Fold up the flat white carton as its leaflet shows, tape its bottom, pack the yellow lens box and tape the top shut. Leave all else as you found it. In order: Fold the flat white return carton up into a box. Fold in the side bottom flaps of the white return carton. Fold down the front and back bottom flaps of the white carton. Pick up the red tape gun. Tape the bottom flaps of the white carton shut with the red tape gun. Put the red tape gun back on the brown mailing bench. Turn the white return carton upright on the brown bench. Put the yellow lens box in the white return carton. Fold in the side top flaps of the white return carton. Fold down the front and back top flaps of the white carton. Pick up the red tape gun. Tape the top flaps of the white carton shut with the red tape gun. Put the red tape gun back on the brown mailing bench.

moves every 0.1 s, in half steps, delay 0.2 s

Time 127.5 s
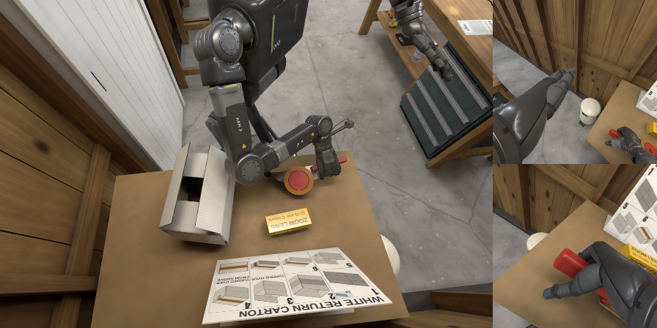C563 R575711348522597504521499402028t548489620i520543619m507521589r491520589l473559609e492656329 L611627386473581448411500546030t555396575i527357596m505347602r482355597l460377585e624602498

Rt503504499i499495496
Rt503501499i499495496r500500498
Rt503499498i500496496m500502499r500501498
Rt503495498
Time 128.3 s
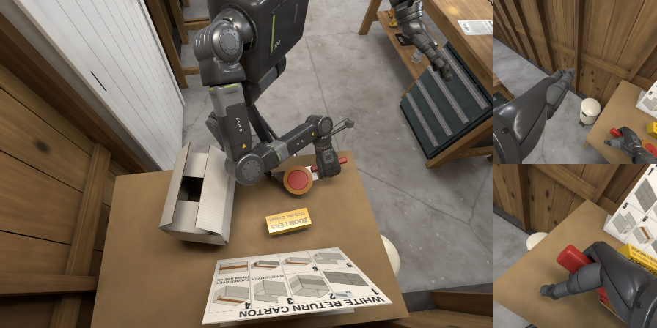C563 R575711348522597504521500402024t556491617i520535611m506526588r492523587l473557609e492656329 L611627387473581448411500546030t555396575i527357596m505347602r482355597l460377585e624602498

Rt509500496i500499496m500502499r500501499
Rt508500496i499499496r500501498
Rt507500497i499498496r500501498
Rt507499497i499498496m500501500r500501499
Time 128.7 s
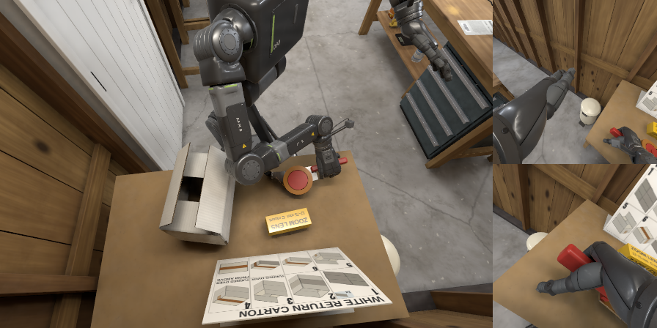C563 R575711348522597504521500402021t565494614i519533606m506528588r492525587l473557609e492656329 L611627387473581448411500546030t555396575i527357596m505347602r482355597l460377585e624602498

Rt507500496i501500497m500501496r500501496
Rt509501494i500499496m500499493r500496490
Rt511503493i500499496m500499493
Rt510501493i499498495m500500494
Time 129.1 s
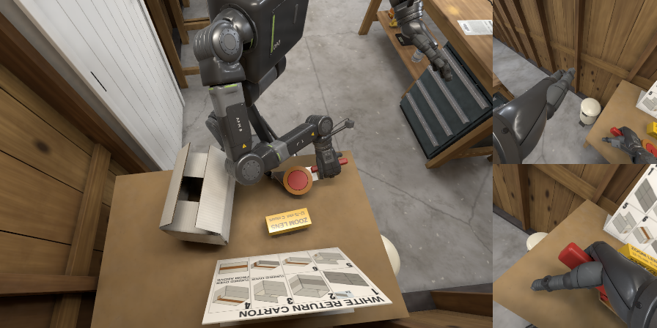C563 R575711348522597504521500402022t574494610i519531601m506530586r491527585l473557609e492656329 L611627387473581448411500546030t555396575i527357596m505347602r482355597l460377585e624602498

Rt507502495i500499495m500501495
Rt503501498i500499496m500502496
Ri500500496m500502496
Ri500500496m500502496r500499497
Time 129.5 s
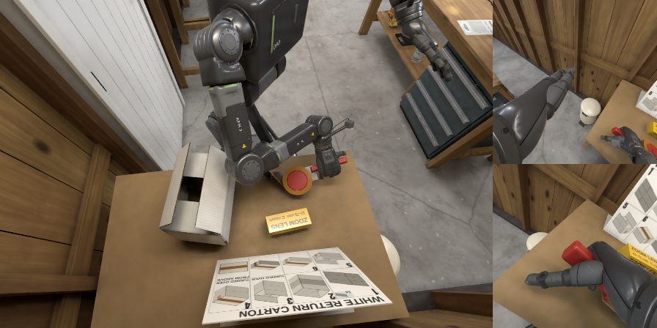C563 R575711348522597504521500402018t586497602i519529594m506530578r491522577l473557609e492656329 L611627387473581448411500546030t555396575i527357596m505347602r482355597l460377585e624602498

Ri500500496m500501495r500499495
Ri500500496m500501495r500499494
Ri500500496m500501495
Ri500500496
hold
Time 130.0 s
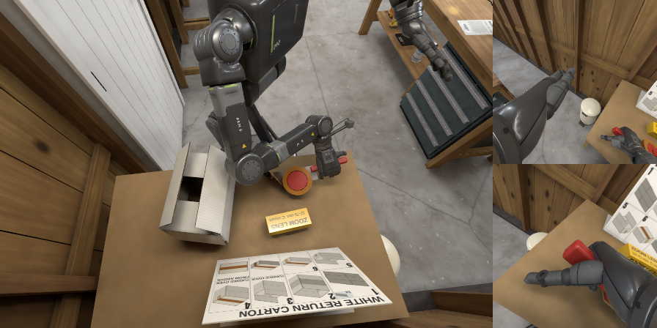C563 R575711348522597504521500402018t586497602i519529589m506530576r491522574l473557609e492656329 L611627387473581448411500546030t555396575i527357596m505347602r482355597l460377585e624602498

hold
Ri500501496m500502497r500505501l504489496
Rr500505502
Rl505490495
Ri500501496r501502499l505490494
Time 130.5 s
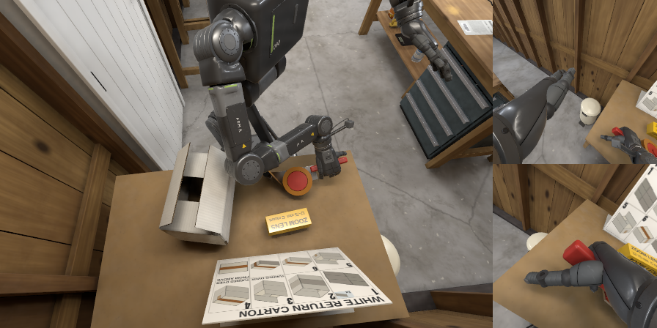C563 R575711348523597504521500402019t586497602i519530584m505531576r491524575l475552607e492656329 L611627387473581448411500546030t555396575i527357596m505347602r482355597l460377585e624602498

Rl504491494
Ri500501496r500502499l503491493
Ri501501496l503491493
Ri501502497r500502499l503492492
